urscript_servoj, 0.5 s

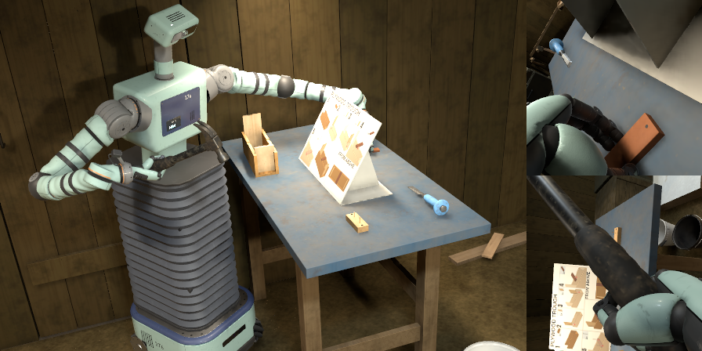R joints -19 54 33 129 -64 70 -126, 320 -278 276, -3 95 32, 72 24 -64, 0, tips 33 56 80, 18 29 62, -2 29 60. L joints 29 70 -20 52 129 -69 -59, 501 583 12, 10 10 -99, -77 64 -1, 25, tips 13 -26 102, 17 -63 105, 4 -64 105. Torso joints 225. Base. Camera 1636 -1370 973, -59 69 -42, 78 62 -8
servoj([-0.3350, 0.9439, 0.5750, 2.2523, -1.1217, 1.2225, -2.1946]) # right
rq_move(255) # right
set_thumb([0.033, 0.056, 0.080]) # right
set_index([0.018, 0.029, 0.062]) # right
set_middle([-0.002, 0.029, 0.060]) # right
servoj([0.5047, 1.2260, -0.3418, 0.9046, 2.2539, -1.2016, -1.0221]) # left
rq_move(175) # left
set_thumb([0.013, -0.026, 0.102]) # left
set_index([0.017, -0.063, 0.105]) # left
set_middle([0.004, -0.064, 0.105]) # left
set_torso([0.225])
set_base([0.000, 0.000, 0.0000])

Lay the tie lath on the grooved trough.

servoj([-0.3287, 0.9341, 0.5758, 2.2553, -1.1239, 1.2197, -2.2203]) # right
set_thumb([0.030, 0.062, 0.075]) # right
set_index([0.017, 0.028, 0.053]) # right
set_middle([-0.003, 0.030, 0.051]) # right
servoj([0.5147, 1.2243, -0.3409, 0.8672, 2.2793, -1.2472, -1.0192]) # left
rq_move(105) # left
set_thumb([0.012, -0.010, 0.104]) # left
set_index([0.018, -0.071, 0.105]) # left
set_middle([0.004, -0.069, 0.105]) # left
set_base([0.000, 0.000, -0.0002])
